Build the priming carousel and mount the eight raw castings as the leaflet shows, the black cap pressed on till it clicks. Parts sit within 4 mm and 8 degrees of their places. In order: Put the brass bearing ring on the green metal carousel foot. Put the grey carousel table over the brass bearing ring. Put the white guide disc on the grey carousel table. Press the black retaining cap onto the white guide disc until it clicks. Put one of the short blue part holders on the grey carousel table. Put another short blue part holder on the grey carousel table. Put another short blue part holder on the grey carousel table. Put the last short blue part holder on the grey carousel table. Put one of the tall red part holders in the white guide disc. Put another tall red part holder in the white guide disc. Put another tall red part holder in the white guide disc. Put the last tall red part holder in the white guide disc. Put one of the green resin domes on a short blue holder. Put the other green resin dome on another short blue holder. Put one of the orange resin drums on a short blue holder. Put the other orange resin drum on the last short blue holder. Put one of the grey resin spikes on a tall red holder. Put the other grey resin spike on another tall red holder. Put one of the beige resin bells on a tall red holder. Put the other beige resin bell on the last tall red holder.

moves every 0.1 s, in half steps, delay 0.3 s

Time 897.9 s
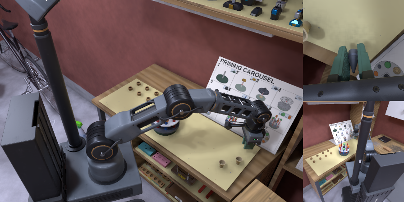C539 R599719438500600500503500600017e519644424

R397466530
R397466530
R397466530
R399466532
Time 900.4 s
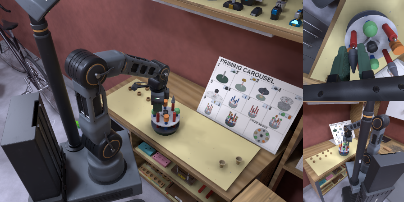C539 R504691467500600500503500600017e451603412

R500512500
R500510500
R500510500
R500510500
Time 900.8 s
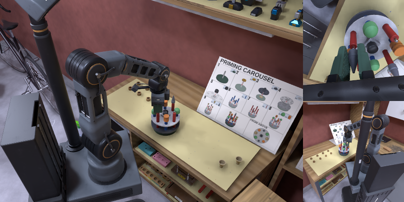C539 R504693467501600501503499600017e452603413

R500510500
R500510500
R500508500
hold
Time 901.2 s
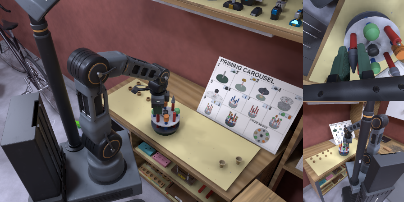C539 R504695467501600501503499600017e453603414

hold
R502502499500500500510
hold
R500502500
hold
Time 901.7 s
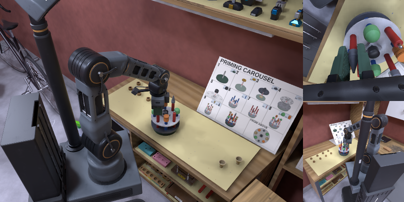C539 R504696467501600501503499600017e453603414

R500502500
hold
hold
hold
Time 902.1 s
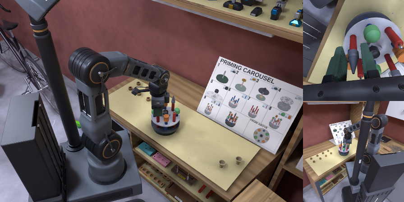C539 R504697467501600501503499600027e453603414

R500484500
R500464500
R502442499
R508430497500500500519
R530440477
R557464456
